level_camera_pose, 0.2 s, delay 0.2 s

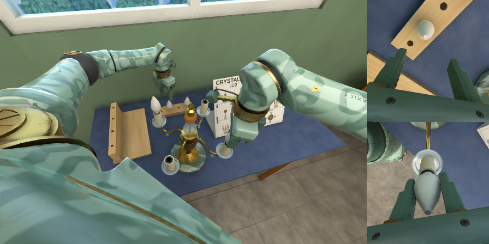R 143 348 208, -1 100 1, 25 -1 97, 33. L -91 477 551, 1 100 -1, 71 -2 -70, 60. Base. Head 34 52. Camera 627, 0 79 61, 100 0 0
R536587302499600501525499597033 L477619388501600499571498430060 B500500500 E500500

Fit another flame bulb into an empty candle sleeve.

R536587302499600501526499597000 L482627391501600500591499458060
